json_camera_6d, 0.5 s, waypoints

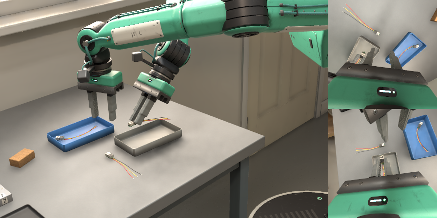R -73 27 1263, -48 88 -4, -61 -30 73, 11. L -160 14 1243, 4 90 43, -90 -15 41, 44. Camera 631, -5 -91 -42
{"right": {"position": [-0.073, 0.027, 1.263], "rotation": [-0.630, -0.377, -0.679, -0.610, -0.302, 0.733], "gripper": 0.011}, "left": {"position": [-0.160, 0.014, 1.243], "rotation": [-0.435, 0.400, -0.807, -0.900, -0.152, 0.409], "gripper": 0.044}}

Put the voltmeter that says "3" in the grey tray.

{"right": {"position": [-0.079, 0.077, 1.284], "rotation": [-0.627, -0.387, -0.676, -0.603, -0.308, 0.736], "gripper": 0.008}, "left": {"position": [-0.160, 0.014, 1.243], "rotation": [-0.435, 0.400, -0.807, -0.900, -0.152, 0.410], "gripper": 0.044}}
